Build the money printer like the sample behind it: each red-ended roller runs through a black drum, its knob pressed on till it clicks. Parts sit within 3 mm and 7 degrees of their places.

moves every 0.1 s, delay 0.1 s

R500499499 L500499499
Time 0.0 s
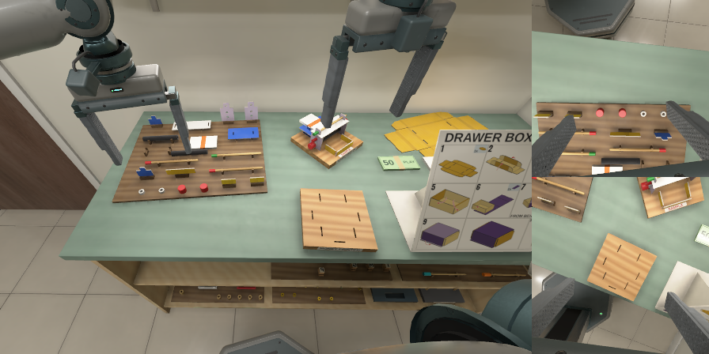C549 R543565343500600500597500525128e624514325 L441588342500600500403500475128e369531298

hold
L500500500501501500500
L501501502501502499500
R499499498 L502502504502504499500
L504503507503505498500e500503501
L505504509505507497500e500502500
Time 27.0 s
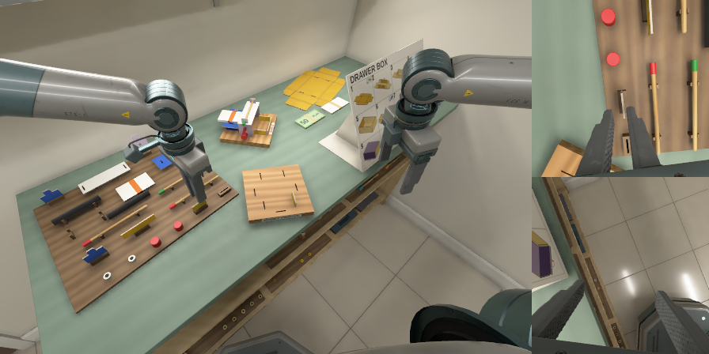C549 R581616353521598504516500401100e643540313 L455627343501600500428501569019e383531309

hold
hold
hold
L500507499
L500514499
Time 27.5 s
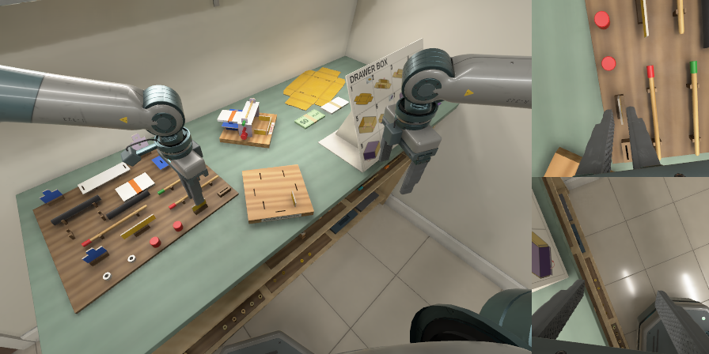C549 R581616353520598504516500401100e643540313 L454629343501600500429501570019e381533308

L500521499
L500521499500501500500
L500515499
hold
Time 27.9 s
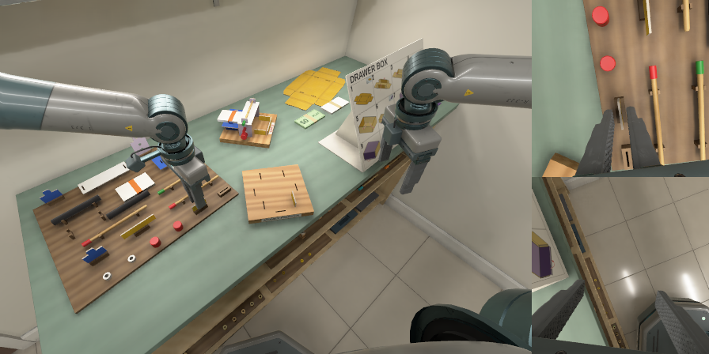C549 R581616353520598504516500401100e643540313 L454635343501600500429501571019e382537309

hold
L499500498500500500481
hold
hold
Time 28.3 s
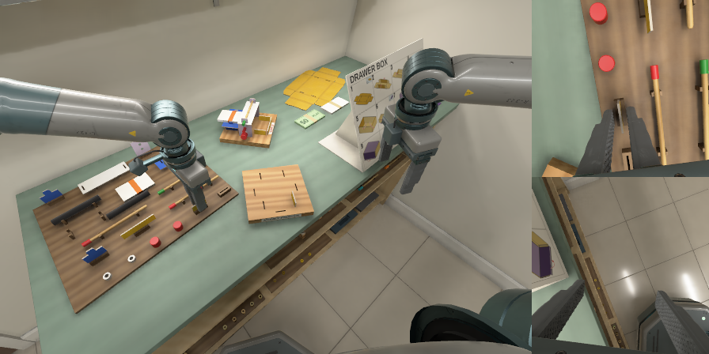C549 R581616353520598504516500401100e643540313 L454637343501600500430500571010e382538310

hold
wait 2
L499492499
L500484499
L500474499500499500500
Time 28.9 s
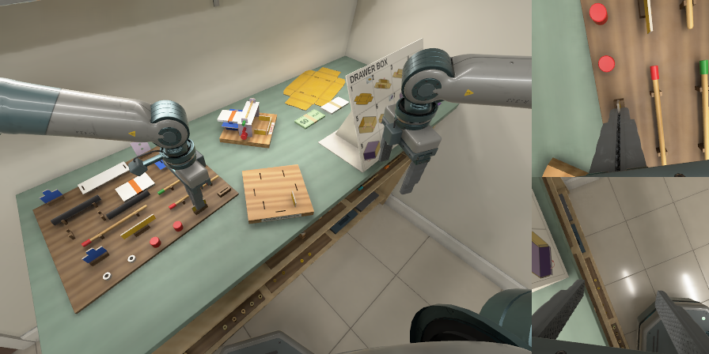C549 R581616353520598503516500401100e643540313 L454636343501600500430500571002e382538310

L503470499500497501500
L515472500501491502500e516479506
L529478500501482503500e532480515
L546485502501473505500
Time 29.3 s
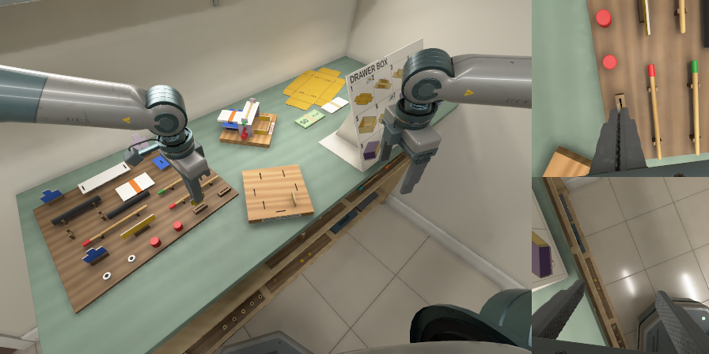C549 R581615353521598504516500401100e643540313 L455628343500600500427500569002e383533309

L558491502502465506500
L565495502502461506500
L567497501503459506500e579493527
L567500500503459506500e580496523
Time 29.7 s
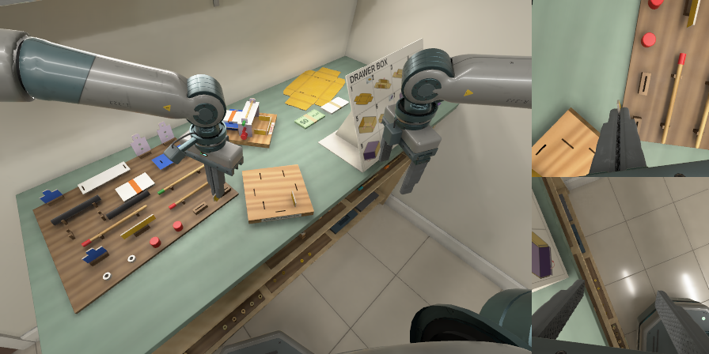C549 R581616353521598503516500401100e643540313 L471625344493600500409494541002e400528317

L565504500503460506500e580501519
L555511500503466505500e568508514
L543517500502473503500e554513510
L526520500502483502500e535516507
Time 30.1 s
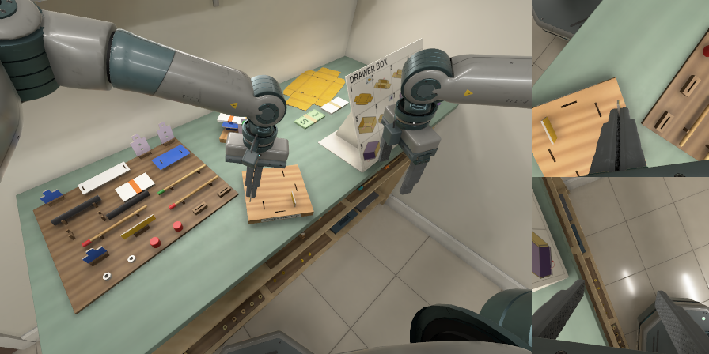C549 R581616353521598504516500401100e643540313 L492626345486599498401486498002e425527324

L512520499e520516505
L504514499
hold
hold
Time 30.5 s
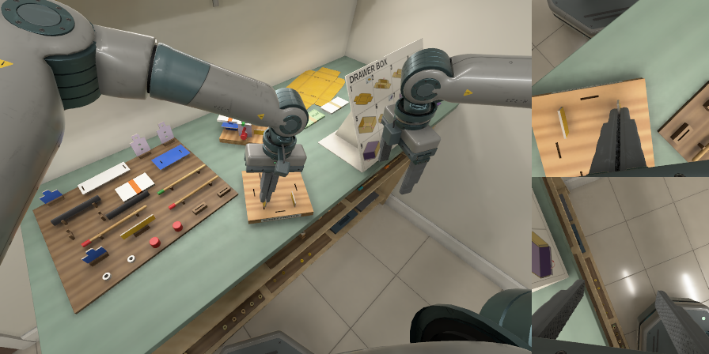C549 R581616353521598504516500401100e643540313 L498632345484599497403484483002e434531326

hold
hold
L499500498
L498502498
L497503499
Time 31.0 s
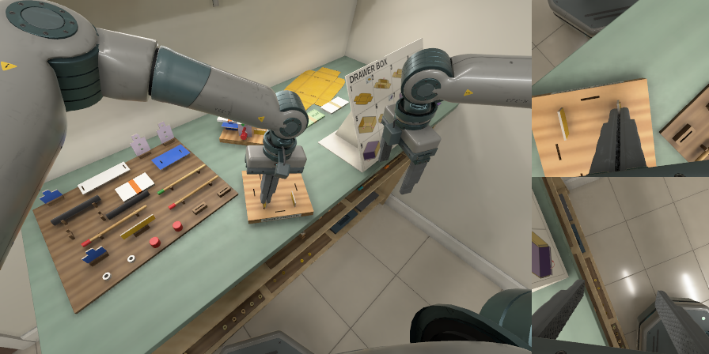C549 R581616353520598504516500401100e643540313 L499633345485599498403484483002e434532326

L497504499
L499503499
L500501499
L502501499
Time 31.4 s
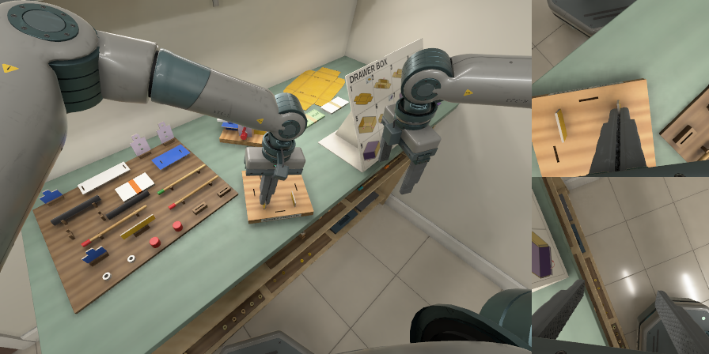C549 R581616353520598504516500401100e643540313 L498634345485599498403484483002e433532326

L502501499500500499500
L502501499500501496500
L501502499501501492500
L499503499502500489500
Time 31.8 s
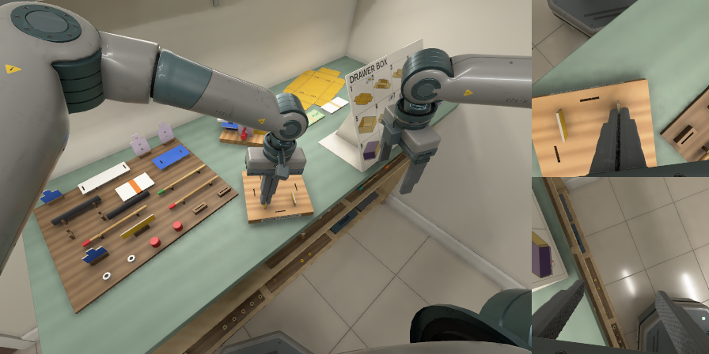C549 R581616353520598504516500401100e643540313 L499634345485599497403485484002e434533326

L498503499502500488500
L497504498502500490500
L498504498501500493500
L498504499
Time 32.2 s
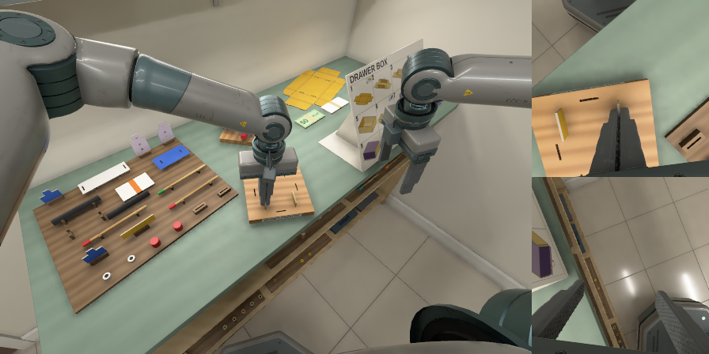C549 R581616353520598504516500401100e643540313 L498636345497600500401497484002e425534326

L498503499
hold
L499500499
hold
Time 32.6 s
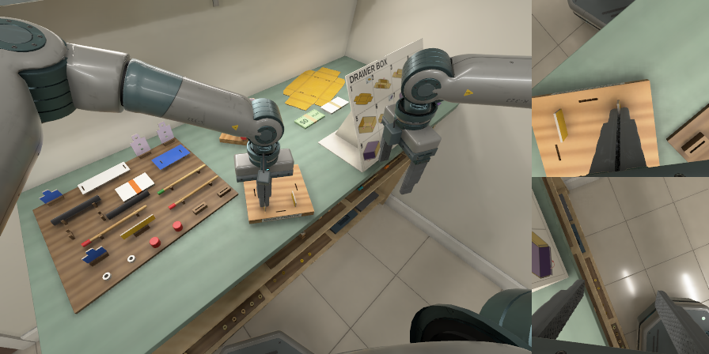C549 R581616353520598504516500401100e643540313 L498637345500600500401500484002e422536325

hold
L499500499500500500511
hold
hold
hold
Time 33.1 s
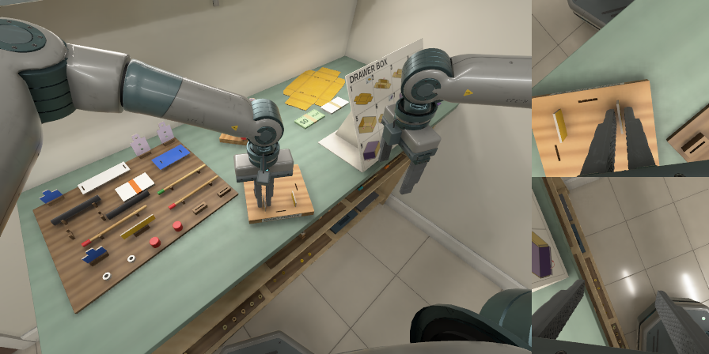C549 R581616353520598503516500401100e643540313 L498637345500600500401500484013e422536325

L499497498
L499490499
L497483498500498500500
L487477496500490500500
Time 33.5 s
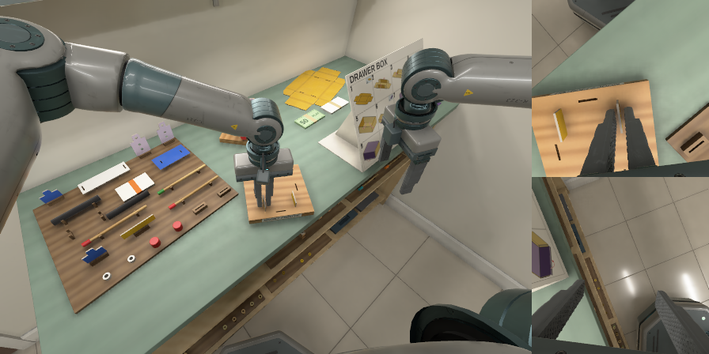C549 R581616353520598504516500401100e643540313 L498636345500600500401500484013e422536325

L474477493500480500500
L459481490500469500500e463478487
L449486488500461500500e456479484
L443490486500456500500e452481481
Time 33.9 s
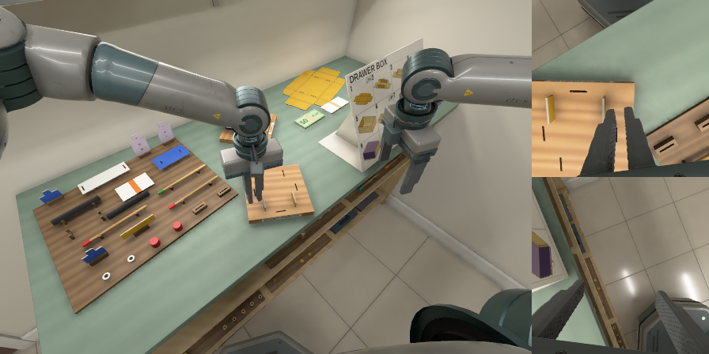C549 R581616353520598503516500401100e643540313 L490629343500600500407500462013e415530323

L441492485500454500506e449483478
L441493485500453500500e449486476
L441492485500453500500e451487474
L441492485499453500500e452488472
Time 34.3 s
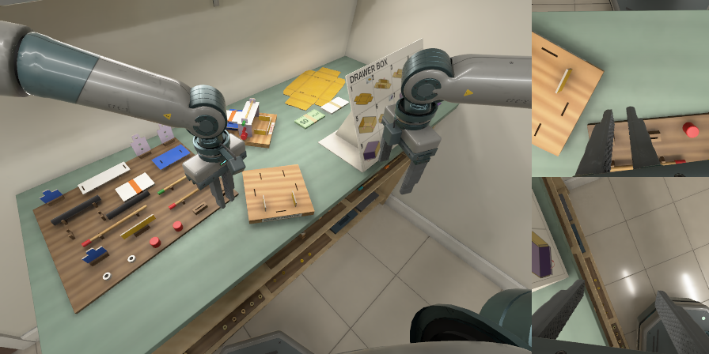C549 R581616353520598503516500401100e643540313 L471627339500600501437501422019e400524316

L440492485499453500500e452488469
L440493485499454500500e453490467
L440493485500454500500e454491465
L441495485500454500500e456493464
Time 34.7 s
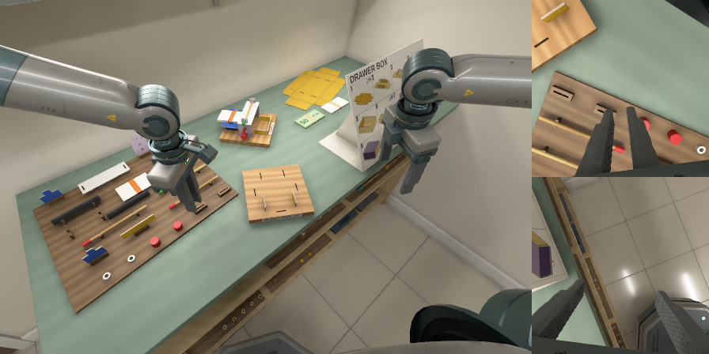C549 R581616353520598503516500401100e643540313 L453625335500600500484500401019e384519306

L441495485500453500500
L441498485500453500500
L442501485500454501500
L446506486499458501500e459517463
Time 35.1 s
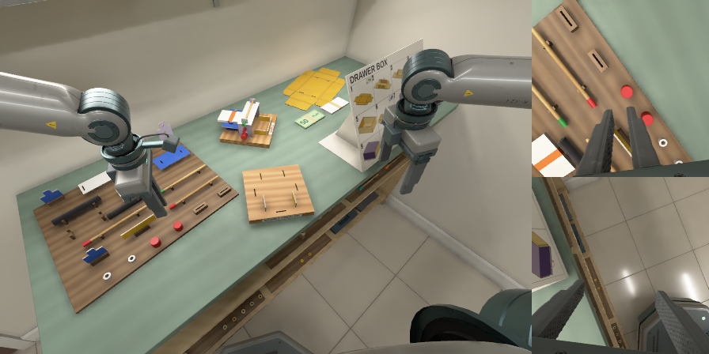C549 R581616353520598504516500401100e643540313 L434624330501600501535500406019e369518294

L453510488499463501500e464522468
L466514491500474500500e476522479
L479516495500484500500
L490512497
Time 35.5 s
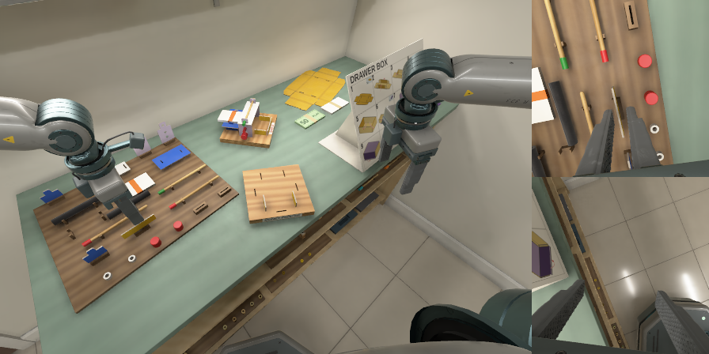C549 R582616354520598504516500401100e644540313 L420627327500600500568500426019e358523283

hold
hold
hold
L500501499
L500507499
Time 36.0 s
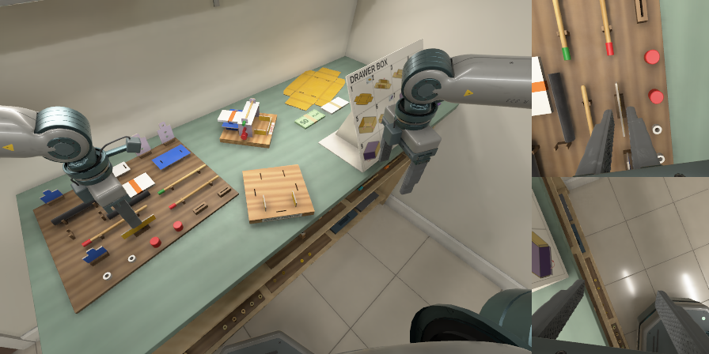C549 R581616353520598504516500401100e643540313 L419629327500600500571500429019e356525282

L500515499e499517505
L500520499e497526505
L499521499e498525505
L499515499e498518503
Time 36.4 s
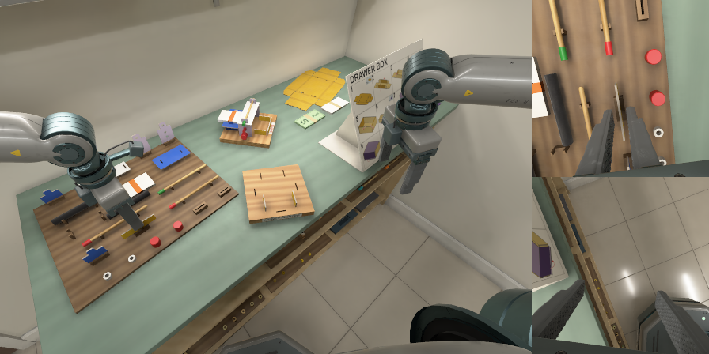C549 R581616353520598504516500401100e643540313 L419633327500600500570500429019e356529283

L499508499e499510502
hold
L500500499501500500481
hold
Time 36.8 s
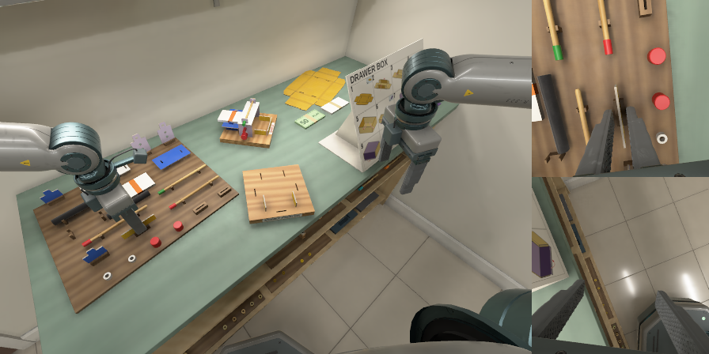C549 R581616353521598504516500401100e643540313 L419637327500600500570500429019e355533283

hold
hold
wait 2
L500492499
L500484499
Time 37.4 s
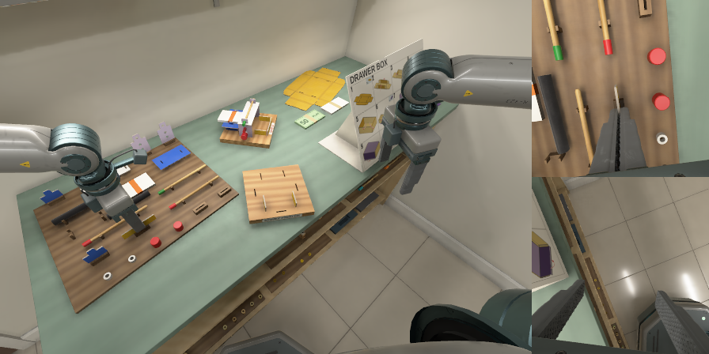C549 R581616353521598504516500401100e643540313 L419637327500600501570500429002e355533283

L501474499
L504470499499501500500
L515473501499503500500
L530478503498506500500
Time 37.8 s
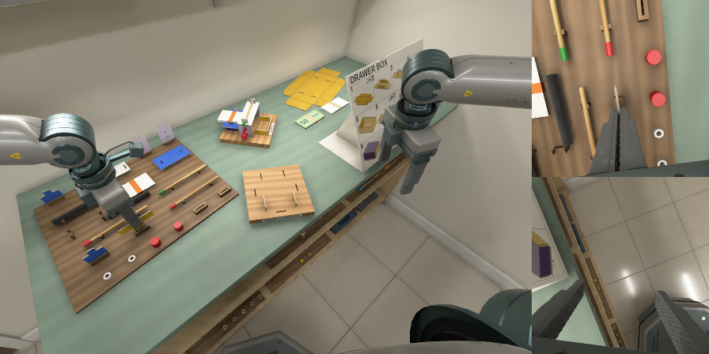C549 R581616353521598504516500401100e643540313 L419631327500600501570500429002e355530281

L547485506498509499500e533487535
L559489508497512499500
L567492509497513498500
L570493509497513498500
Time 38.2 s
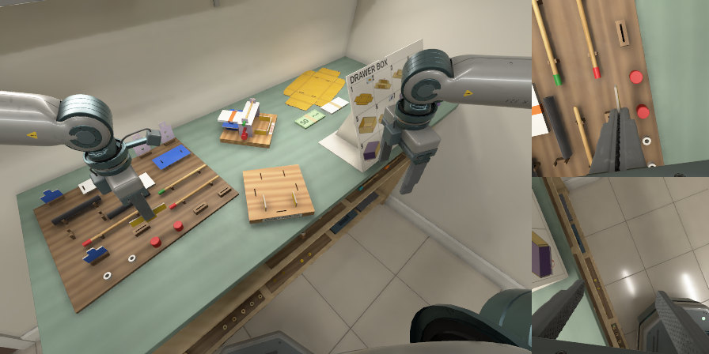C549 R581616354521598504516500401100e643540313 L431625329500600498564498423002e363525290

L571496509497514498500
L571498509497514498500e556503544
L571499509497514498500e558504541
L571499510497514497500e559505537
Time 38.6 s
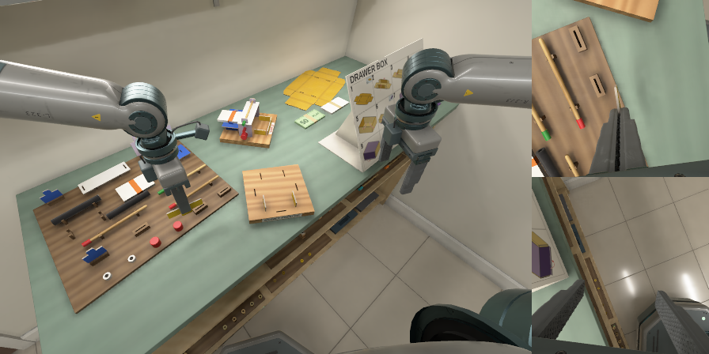C549 R581616353521598504516500401100e643540313 L453624332501600494552494415002e380525305

L571499509497513497500
L570500509497514497500
L570501509498514498500
L570504508498514498500
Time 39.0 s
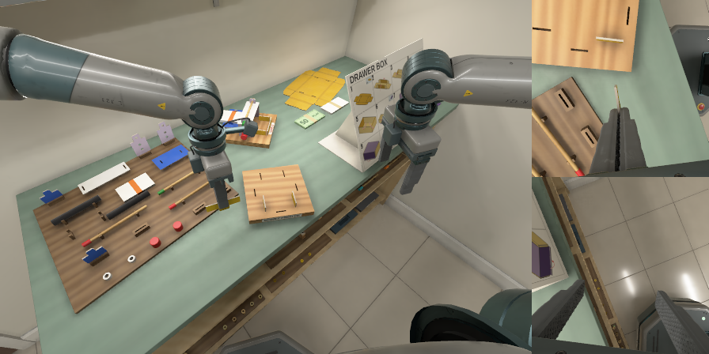C549 R581616353521598504516500401100e643540313 L476624336502599490538490408002e399527317

L569506509498513498500
L565508508498512498500
L555512507498510498500
L542516505499508498500
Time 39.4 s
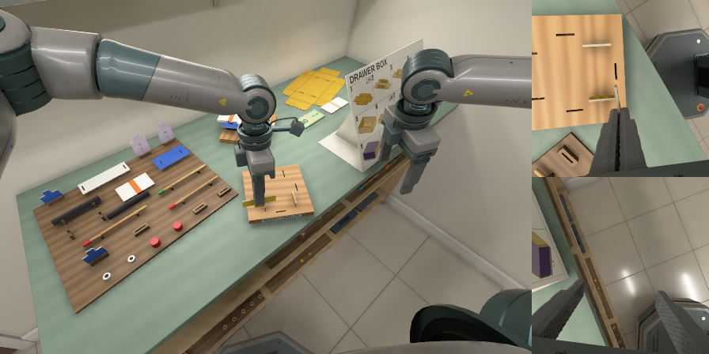C549 R581616353521598504516500401100e643540313 L498626339502599486524486404002e419533324

L526519503
L513519501500503499500
L504514500
L501507499
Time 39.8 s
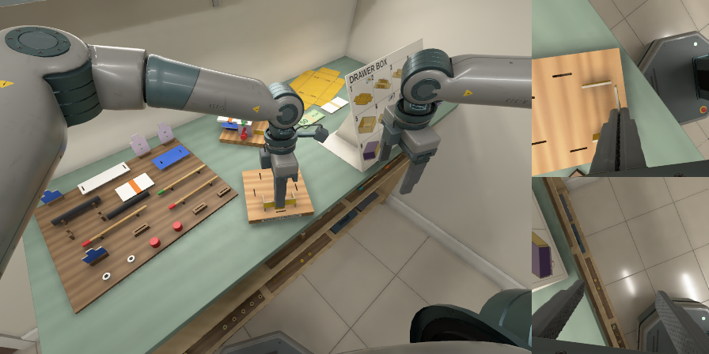C549 R581616353520598504516500401100e643540313 L509631341502599485517485403002e429539327

hold
hold
hold
L499500499
L499501498
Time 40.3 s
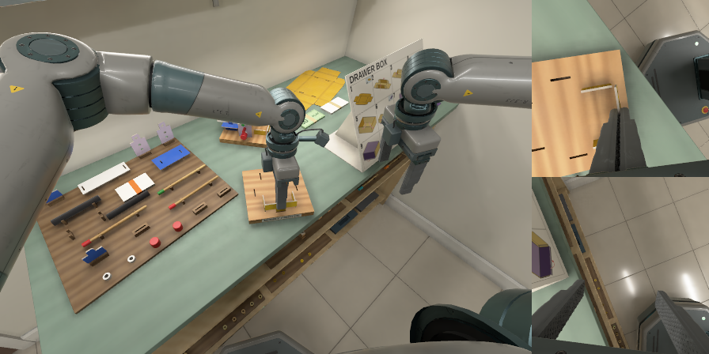C549 R581616353520598504516500401100e643540313 L509633341502599485516485402002e430540327

L500503498
L500503498500499499500e501500500
L500503499e501500500
Le501500500
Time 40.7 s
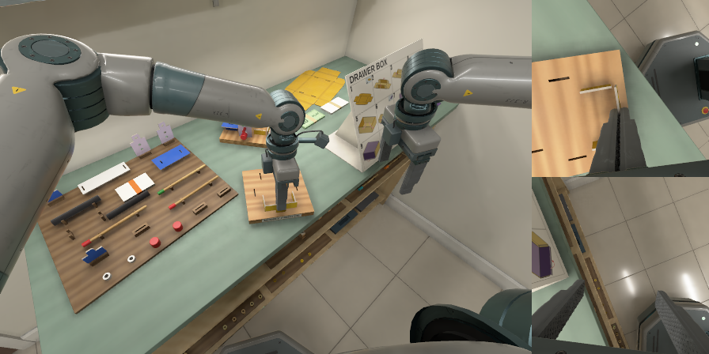C549 R581616353520598503516500401100e643540313 L509634340503599485516484403002e430541327

L499501501500500500500
L499501502
L499501502502500500500
L499501501506500501500
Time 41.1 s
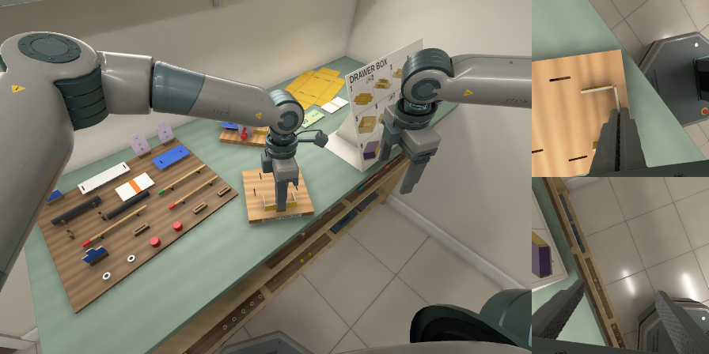C549 R581616353520598504516500401100e643540313 L509634341503599484517484403002e430540327

L499502499510500502500
L499502498511500502500
L500503497511500502500
L500504497508500501500
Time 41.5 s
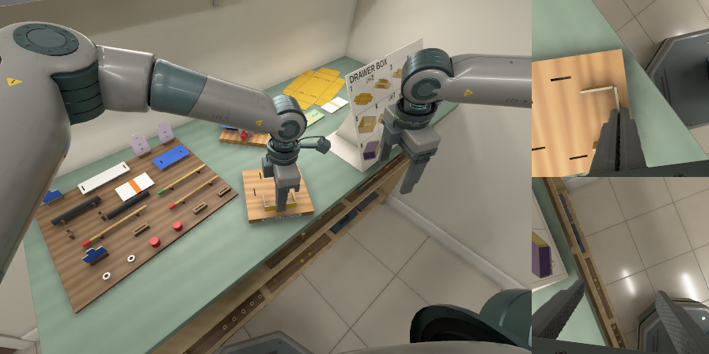C549 R581616353520598504516500401100e643540314 L509635341501600494517494402002e431537327

L500505497506500501500
L499504498
L499502498
hold
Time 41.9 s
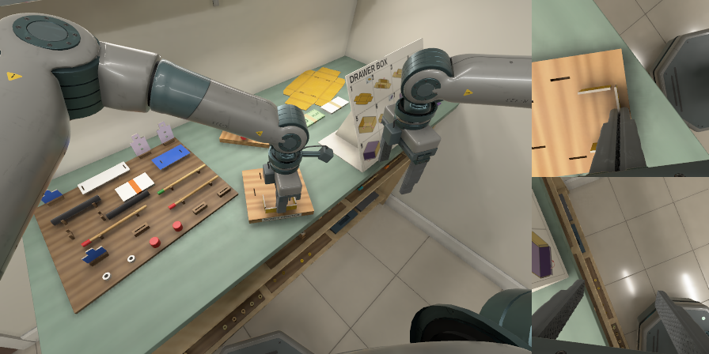C549 R581616353520598503516500401100e643540313 L509637340500600500517500401002e432535327

hold
L500500498500500500511
hold
hold
L499499499
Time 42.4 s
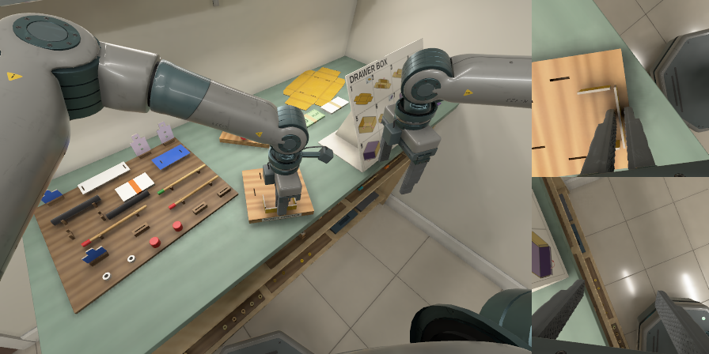C549 R581616353520598504516500401100e643540313 L509637340500600500517500401013e432535327

L499497499
L499489499
L496482498
L483477495500498500500
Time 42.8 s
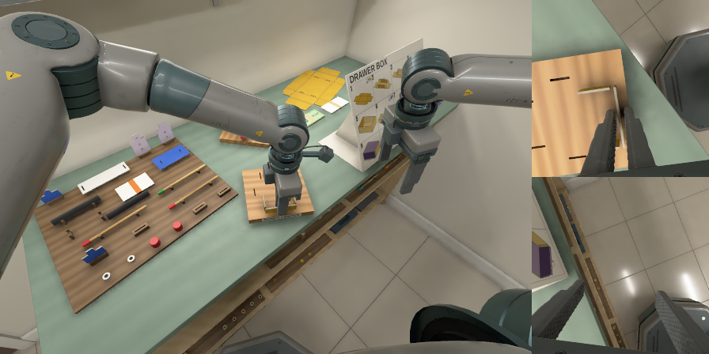C549 R581616353520598503516500401100e643540313 L509636340500600500517500401013e432535327

L467478490500495500500
L449482485500492500500
L437486481500490500500
L430490478499489500500e436484481
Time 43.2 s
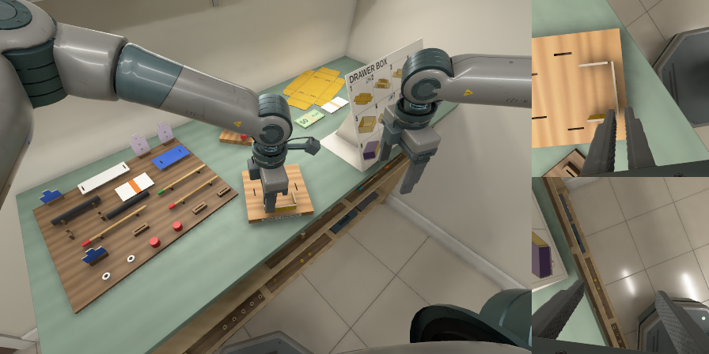C549 R581616353520598503516500401100e642540313 L499629337500600501522501403013e424529325

L428492477499489500506
L427493477499489500500
L427492477500488500500
L427492477500488501500e433490465
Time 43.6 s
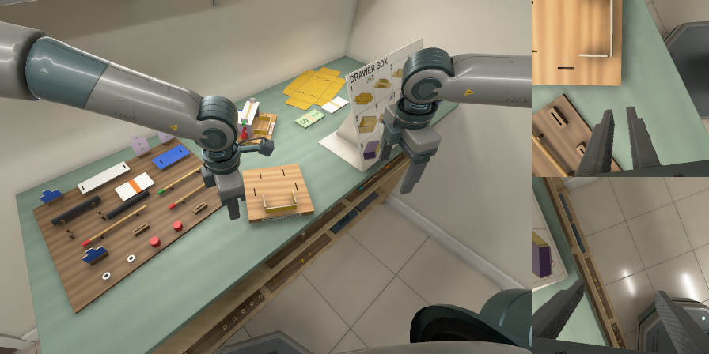C549 R581615353520598503516500401100e643540313 L477627331501600501534500406019e403524318

L427492477500488501500e436491461
L427492478499489501500e437494457
L427493477499489500500e437496451
L427494478499489500500e439498447
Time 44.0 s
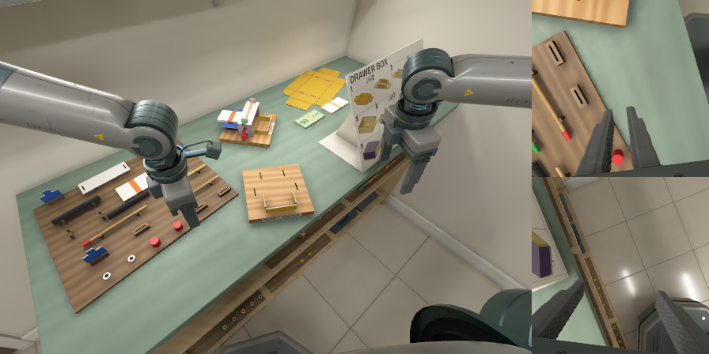C549 R581616353520598504516500401100e643540313 L454625324500600501546500411019e381522305

L427494477500488500500
L427496477500488501500
L427497477500488501500e447507435
L427499477499489501500e450510432
